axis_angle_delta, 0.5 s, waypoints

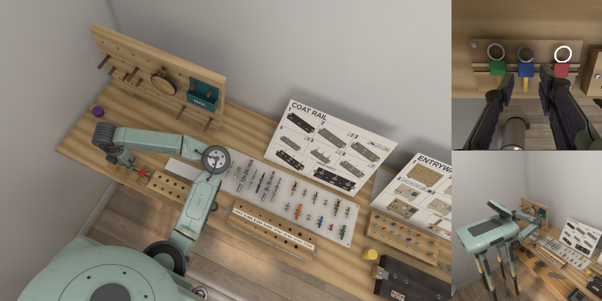R 482 355 69, 0 0 -100, 2 -100 0, 35. Base. Camera 278 -110 1100, 39 11 -92, 43 -90 7

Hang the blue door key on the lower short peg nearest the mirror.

position: 0.0 0.1 -3.9; rotation: -0.46 -0.85 0.26 0.1
